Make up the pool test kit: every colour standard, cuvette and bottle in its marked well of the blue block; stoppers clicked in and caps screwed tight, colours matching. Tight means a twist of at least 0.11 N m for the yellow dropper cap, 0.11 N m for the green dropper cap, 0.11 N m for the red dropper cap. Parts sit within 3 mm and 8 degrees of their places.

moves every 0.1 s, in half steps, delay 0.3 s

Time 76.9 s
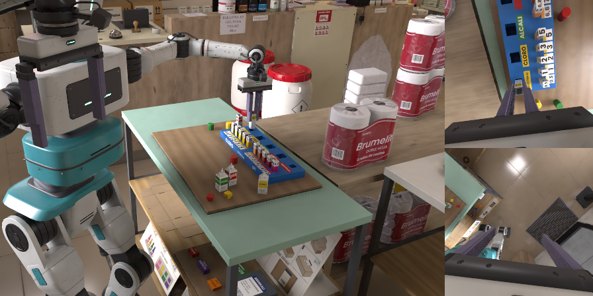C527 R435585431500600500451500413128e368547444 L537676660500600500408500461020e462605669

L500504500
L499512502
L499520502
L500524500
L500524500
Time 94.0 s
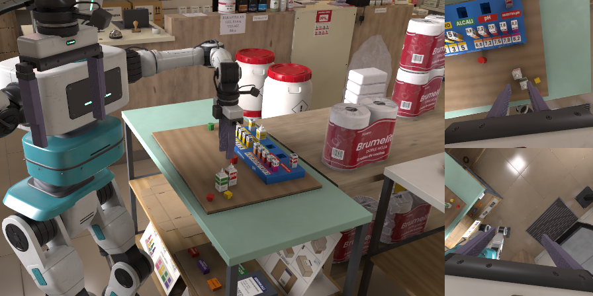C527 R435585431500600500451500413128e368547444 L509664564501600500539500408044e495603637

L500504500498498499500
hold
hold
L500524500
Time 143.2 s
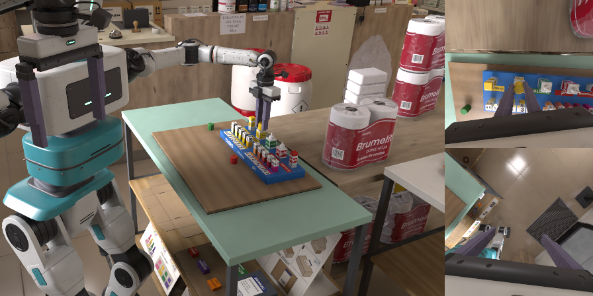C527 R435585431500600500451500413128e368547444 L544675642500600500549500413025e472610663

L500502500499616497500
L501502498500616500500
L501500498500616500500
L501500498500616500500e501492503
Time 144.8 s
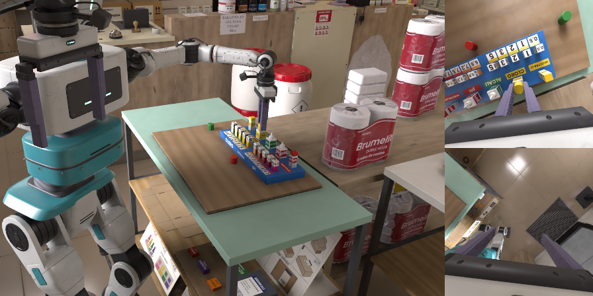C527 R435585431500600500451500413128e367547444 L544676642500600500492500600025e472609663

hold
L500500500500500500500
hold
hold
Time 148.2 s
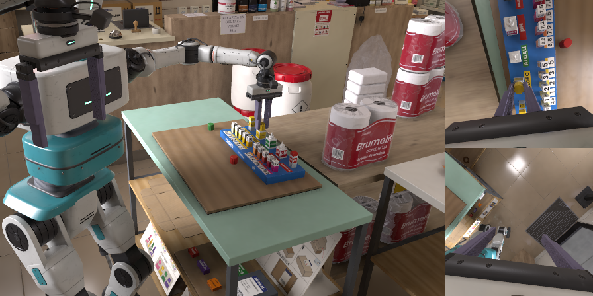C527 R435585431500600500451500413128e367547444 L544676642500600500405500469025e472609663

L500502500500602500500
L500502500500604500500
L500502500500604500500
L500504500500600500500
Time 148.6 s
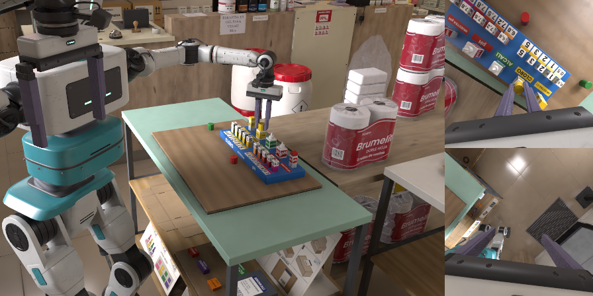C527 R435585431500600500451500413128e367547444 L544676642500600500411500545025e472609663

L500504500500572500500
L500504500500538500500
L500502500500518500500
hold
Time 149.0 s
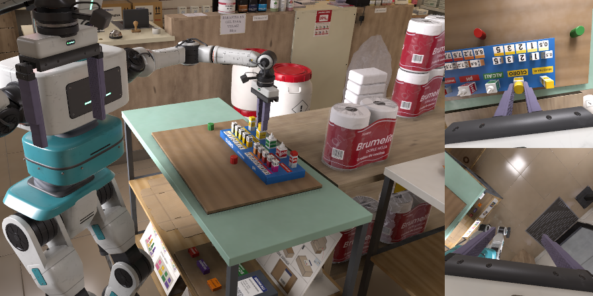C527 R435585431500600500451500413128e367547444 L545676642500600500467500594025e472610663

hold
L500502500500502500515
hold
hold
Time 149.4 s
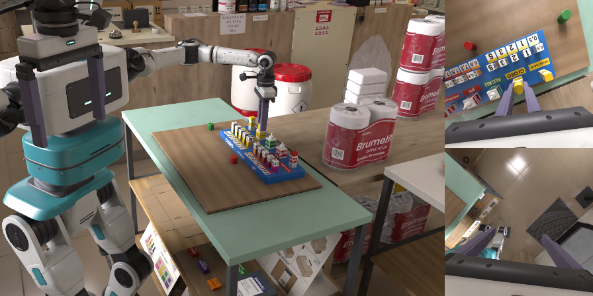C527 R435585431500600500451500413128e367547444 L545676642500600500483500598025e472610663

hold
hold
hold
L500494500
L500468500
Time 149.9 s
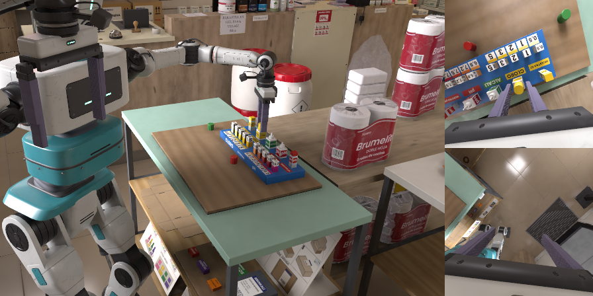C527 R435585431500600500451500413128e367547444 L545676642500600500483500599040e472610663

L495442502499496502500
L476436514499476502500
L455448530500450500500
L430482547500426500500
L412516555500410500500e407398534
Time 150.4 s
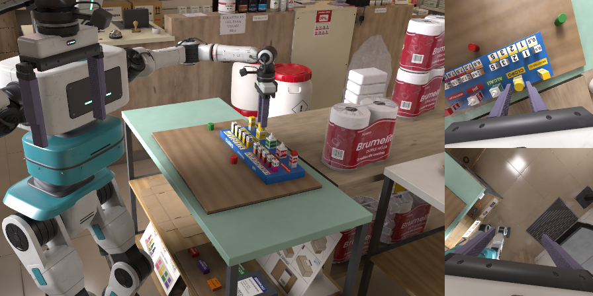C527 R436585431500600500451500413128e367547444 L544670642500600499483500598040e472609663

L406530559500402500500e407408521
L403534561497400501500e415428512
L403536561497400501500
L406538559499400502500
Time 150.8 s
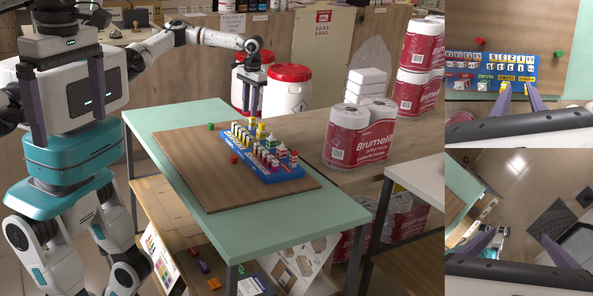C527 R435585431500600500451500413128e367547444 L530665651500600500435500576040e457591671

L411542557499404502500
L419546552499412502500
L441546538500438500500
L464542523502468501500
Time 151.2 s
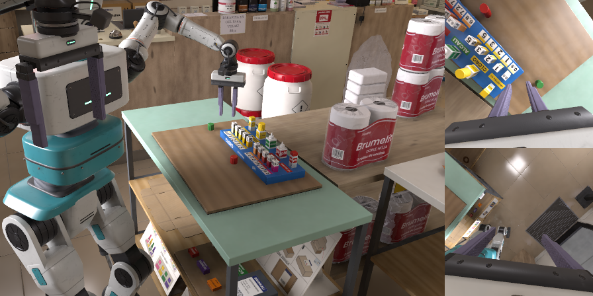C527 R435585431500600500451500413128e367547444 L509673665500600500400500509040e440577672

L483524511501488503500
hold
L500500500
hold
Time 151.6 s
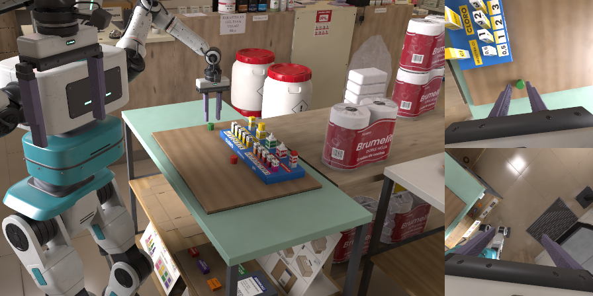C527 R435585431500600500451500413128e367547444 L495683673500600500408500462040e434572671

L500504500
L500522500
L500540500
L501536498
L500520500501500498477
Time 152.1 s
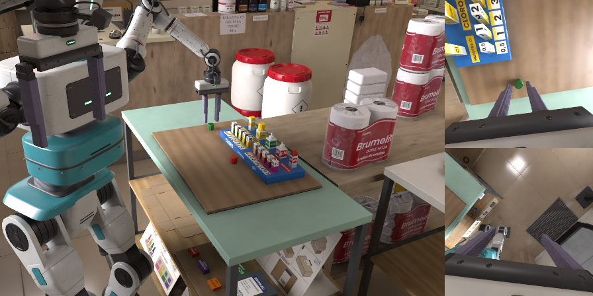C527 R435585431500600500451500413128e367547444 L495684674500600500408500461040e434573671

hold
L500500500
hold
hold
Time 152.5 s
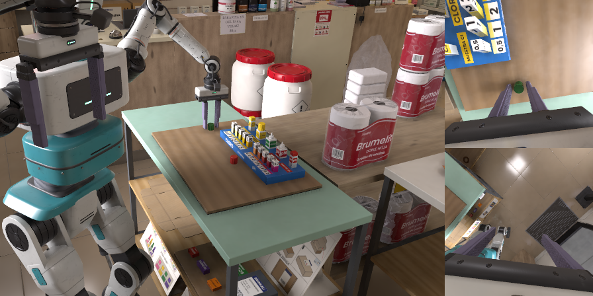C527 R436585431500600500451500413128e367547444 L495691674500600500408500461040e437575671

hold
L501494498500496500491
L503468497500474500500
L508438495498446499500
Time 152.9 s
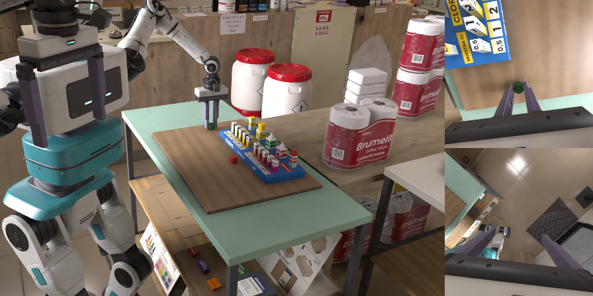C527 R435585431500600500451500413128e367547444 L495691674500600500408500461025e437575671

L517422483497420501500e488466485
L529422472499400502500e502466482
L546436461499392502500
L558452451500392500500
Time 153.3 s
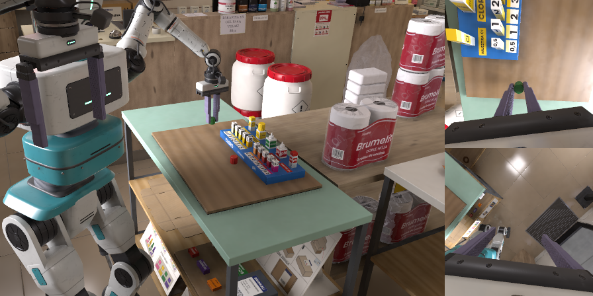C527 R435585431500600500451500413128e367547444 L496682672501600500423500436025e435571670

L566472443500392500500
L569486440500390500500
L571492439501390498500
L571494439501392498500
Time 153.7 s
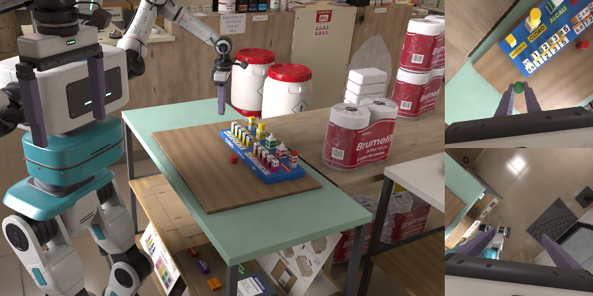C527 R435585431500600500451500413128e367547444 L505670665500600500484500401025e440564665

L572496437499392497500
L572496437499390497500
L571496439500390500500
L571496439500390500500
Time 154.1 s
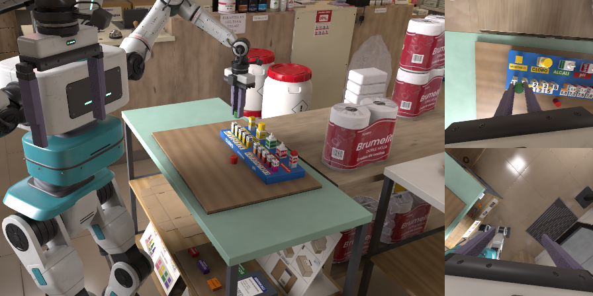C527 R435585431500600500451500413128e367547444 L521667651499600500562501422025e456562658

L571496439501390498500
L571496441501392498500
L566502441499400497500e557510431
L559508449499414497500e546518444
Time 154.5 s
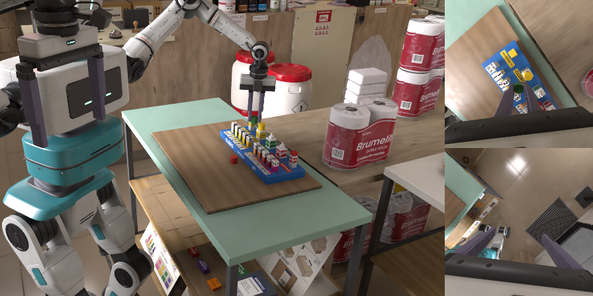C527 R436585431500600500451500413128e367547444 L538666635499600500600501505025e473562646

L536512471499448497500e529516468
L512514491e512510491
L499510502e503504503
L497504503500500500500e501502503
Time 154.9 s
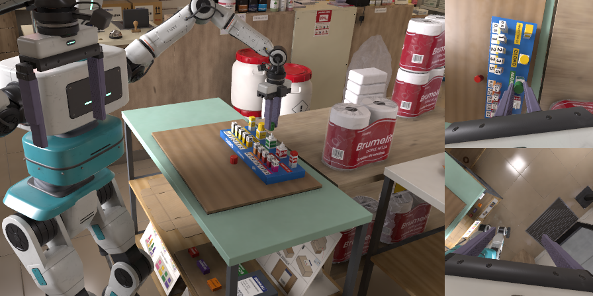C527 R436585431500600500451500413128e367547444 L552667623499600500573501568025e486564630

hold
hold
L500508500
L499518502
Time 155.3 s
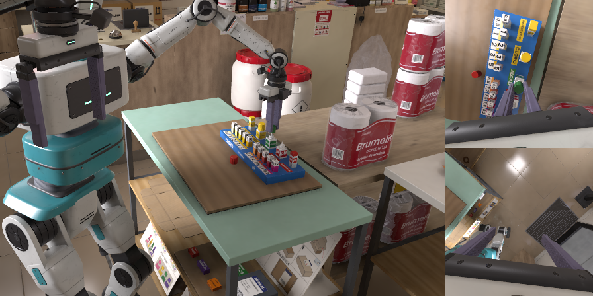C527 R435585432500600500451500413128e367547444 L552669623500600499571501570025e487565629

L499522502
L502518501
L501512498
L500508500500508500500
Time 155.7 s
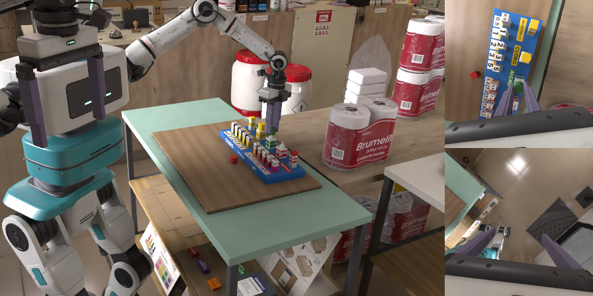C527 R435585431500600500451500413128e367547444 L552671623500600500571501570025e488566629

L500504500500548500500
L500504500500594500500
L500504500500614500500
L500504500498616499500
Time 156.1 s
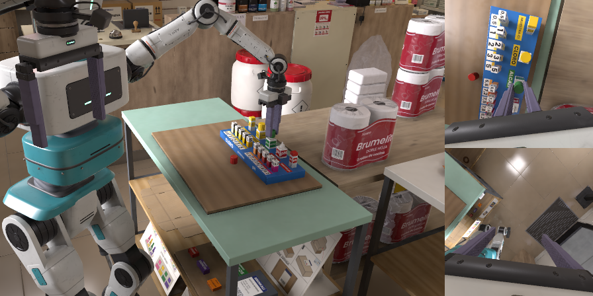C527 R435585431500600500451500413128e367547444 L552674623500600500576501565025e488567629

L499504502498618499500
L500504500500618500500
L500504500500618500500
L500504500498618499500
